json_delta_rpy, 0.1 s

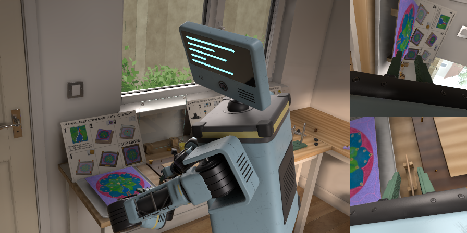R 430 -284 63, 56 -33 -76, -51 -86 0, 36. L 448 -59 92, 84 -48 -24, 21 -13 97, 28. Base. Camera -225 1165 1051, 37 -85 -38, -90 -43 8

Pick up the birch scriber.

{"right": {"position": {"x": 0.7, "y": -0.7, "z": -5.6}}, "left": {"position": {"x": 4.3, "y": -2.9, "z": -10.5}, "rotation": {"roll": -0.4, "pitch": -0.8, "yaw": 0.1}, "grip": 0.14}}
